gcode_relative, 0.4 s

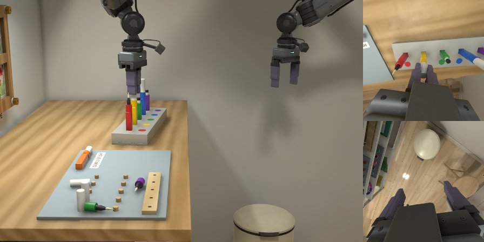R 80 -250 139, 0 0 -100, -17 -99 0, 94. L 341 239 147, 0 0 -100, 30 -95 0, 16. Base. Camera -761 1309 437, 63 -74 -25, -76 -65 0

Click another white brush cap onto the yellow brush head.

T2 G91 G1 X1.0 Y-0.6 Z10.6 A0.0 B0.0 C0.0 S0.0
